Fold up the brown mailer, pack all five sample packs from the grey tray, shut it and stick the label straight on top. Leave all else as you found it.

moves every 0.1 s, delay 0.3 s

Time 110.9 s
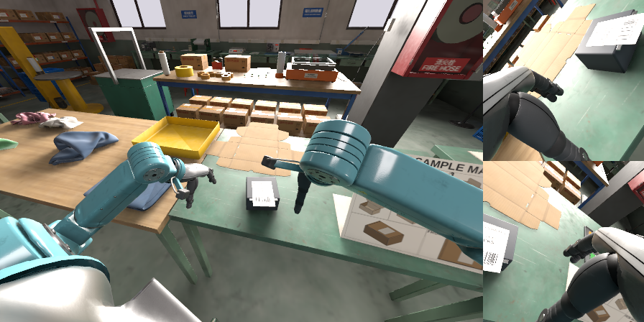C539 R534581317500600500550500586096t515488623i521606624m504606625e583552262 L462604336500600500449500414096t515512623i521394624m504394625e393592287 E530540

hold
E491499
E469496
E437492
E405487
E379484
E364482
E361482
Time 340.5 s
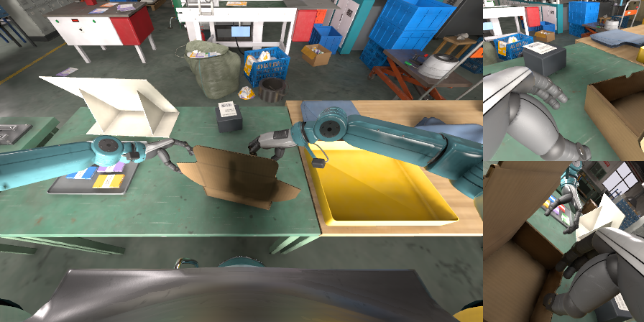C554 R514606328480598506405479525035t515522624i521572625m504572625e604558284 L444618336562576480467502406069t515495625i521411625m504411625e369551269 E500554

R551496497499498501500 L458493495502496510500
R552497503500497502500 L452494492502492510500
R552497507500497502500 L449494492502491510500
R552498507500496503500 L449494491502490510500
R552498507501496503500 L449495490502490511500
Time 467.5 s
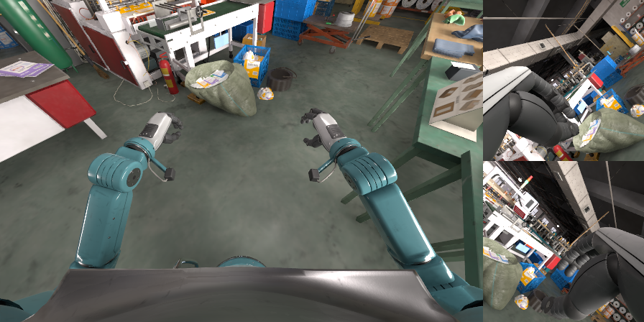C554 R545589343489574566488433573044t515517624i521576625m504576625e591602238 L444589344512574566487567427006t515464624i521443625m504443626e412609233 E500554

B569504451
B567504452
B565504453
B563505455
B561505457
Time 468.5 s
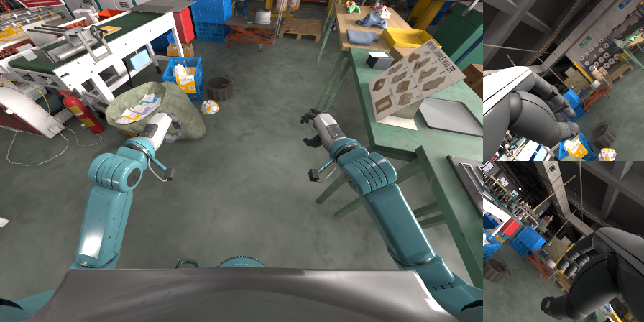C554 R545589343489574566488433573044t515517624i521576625m504576625e591602238 L444589344512574566487567427006t515464624i521443625m504443626e412609234 E500554

B543503470
B539503472
B534503475
B530503478
B527503481
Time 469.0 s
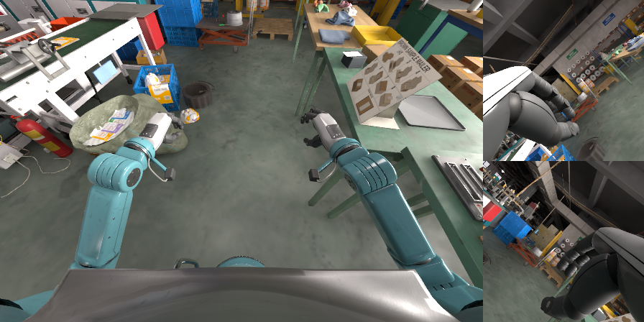C554 R545589343489574566488433573044t515517624i521576625m504576625e591602239 L444589344512574566487567427006t515464624i521443625m504443626e412609235 E500554

B523502484
B518502487
B514501490
B509501493
B505501496
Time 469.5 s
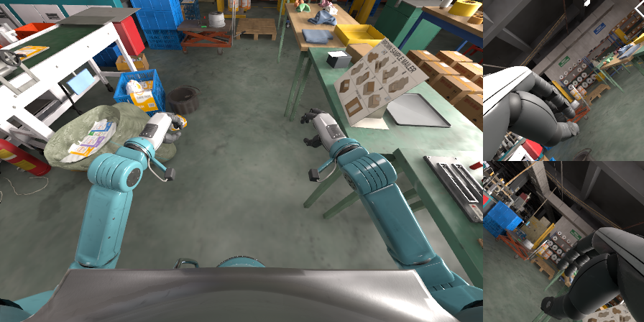C554 R545589343489574566488433573044t515517624i521576625m504576625e591602239 L444589344512574566487567427006t515464624i521443625m504443626e412609237 E500554

B503500499
B504501499
B509502498
B514503496
B520504495
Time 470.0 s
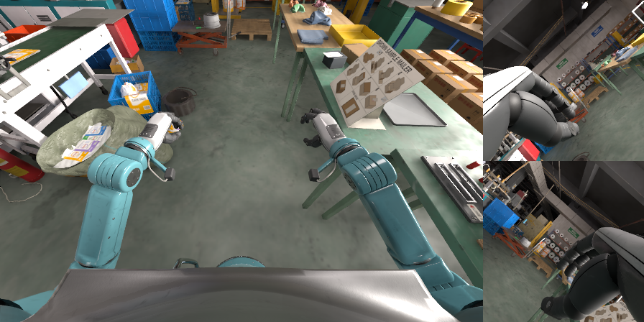C554 R545589343489574566488433573044t515517624i521576625m504576625e591602240 L444588344512574566487567427006t515464624i521443625m504443626e412609239 E500554

B525505494
B529506493
B534507492
B538508491
B542509489
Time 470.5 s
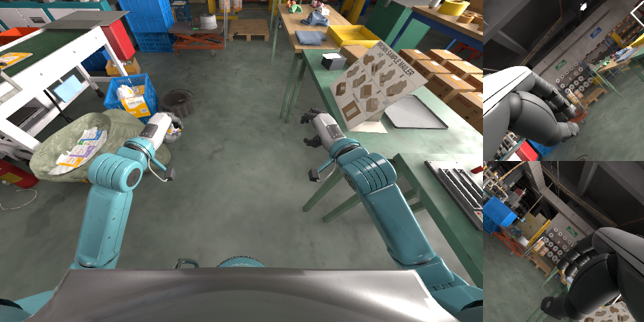C554 R545589343489574566488433573044t515517624i521576625m504576625e591602239 L444588344512574566487567427006t515464624i521443625m504443626e412609237 E500554

B546510488
B550511488
B553511487
B557511486
B560512485
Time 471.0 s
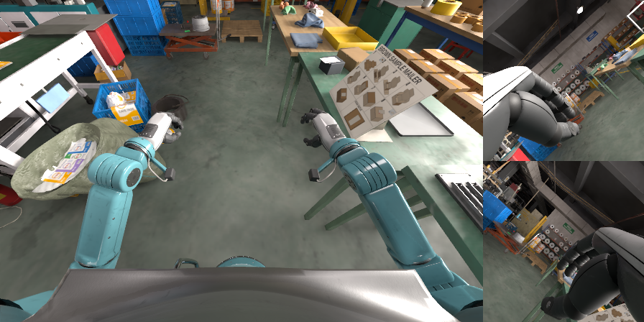C554 R545589343489574566488433573044t515517624i521576625m504576625e592602238 L444588344512574566487567427006t515464624i521443625m504443626e412609236 E500554

B562513485
B564513484
B566513484
B568514483
B569514483
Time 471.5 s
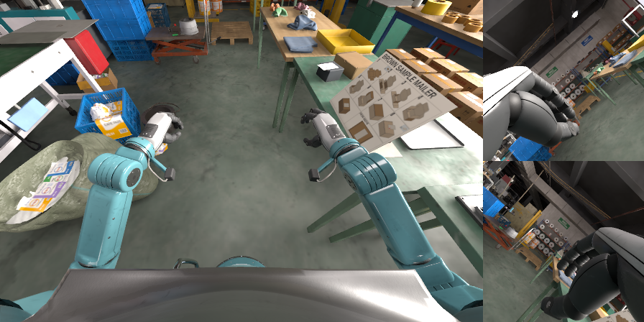C554 R545589343489574566488433573044t515517624i521576625m504576625e592602237 L444589344512574566487567427006t515464624i521443625m504443626e412609235 E500554

B570514483
B571514482
B571515482
B571515483
B570514483
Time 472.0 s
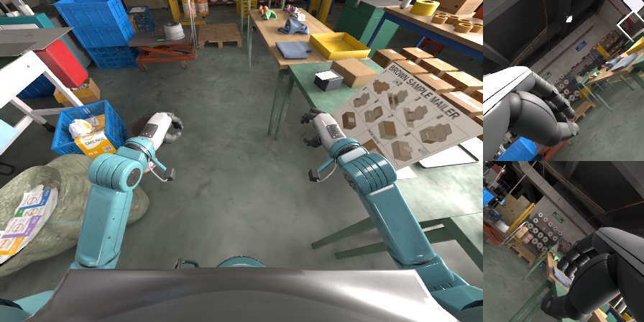C554 R545589343489574566488433573044t515517624i521576625m504576625e592602237 L444589344512574566487567427006t515464624i521443625m504443626e412609234 E500554

B569514483
B568514483
B566513483
B564513484
B562513485
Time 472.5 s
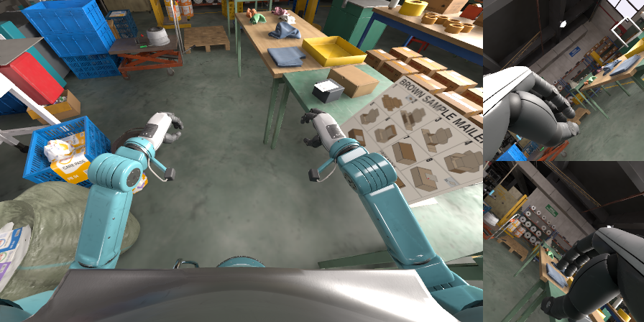C554 R545589343489574566488433573044t515517624i521576625m504576625e592602237 L444589344512574566487567427006t515464624i521443625m504443626e412609234 E500554

B559512486
B556511486
B553511487
B550510487
B546510488
